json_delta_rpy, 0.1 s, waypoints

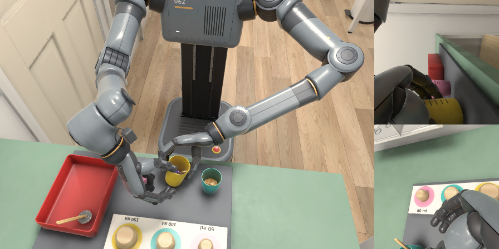R 687 9 149, -41 73 -54, 80 1 -60, 34, tips 17 21 123, 26 72 125, 6 72 125, -13 40 67. L 610 5 52, 77 -25 -59, 16 97 -20, 50, tips 17 -11 124, 26 -75 125, 6 -79 125, -15 -74 121. Camera 976 98 752, -60 -10 -79, -17 99 0

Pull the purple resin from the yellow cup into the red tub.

{"right": {"position": {"x": 0.6, "y": 2.0, "z": -1.4}, "rotation": {"roll": 0.1, "pitch": -0.2, "yaw": -0.8}, "grip": 0.37, "thumb": {"thumb_x": 0.1, "thumb_y": 0.1, "thumb_z": 0.0}, "index": {"index_x": 0.2, "index_y": 0.0, "index_z": 0.0}, "middle": {"middle_x": 0.0, "middle_y": -0.7, "middle_z": -0.1}, "ring": {"ring_x": 0.0, "ring_y": 0.0, "ring_z": 0.1}}, "left": {"position": {"x": 4.5, "y": 0.9, "z": 13.2}, "rotation": {"roll": -13.2, "pitch": 4.0, "yaw": -0.8}, "grip": 0.46, "thumb": {"thumb_x": 0.5, "thumb_y": -9.5, "thumb_z": -1.0}, "index": {"index_x": -0.5, "index_y": 4.5, "index_z": -1.0}, "middle": {"middle_x": 0.0, "middle_y": 2.4, "middle_z": -0.5}, "ring": {"ring_x": 0.1, "ring_y": 1.9, "ring_z": 0.0}}}
